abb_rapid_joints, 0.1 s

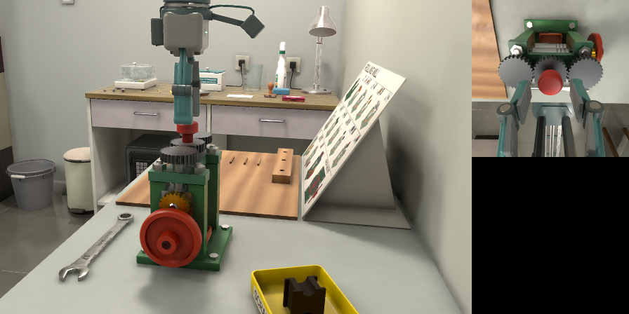R joints -4 98 138 138 0 -98 1, 777 48 220, 0 0 -100, 5 -100 0, 47. Torso joints 653. Base. Camera 931 -569 336, -13 95 -28, 99 14 3
MoveAbsJ [-3.8,98.2,137.9,137.9,0.0,-98.1,0.7], vmax, fine, tool0;
g_MoveTo 46.8;
Set_torso [652.6];
Set_base [0.0,0.0,0.0];

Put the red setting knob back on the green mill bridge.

MoveAbsJ [-4.0,101.2,126.3,126.3,0.0,-101.1,0.8], vmax, fine, tool0;
g_MoveTo 70.8;
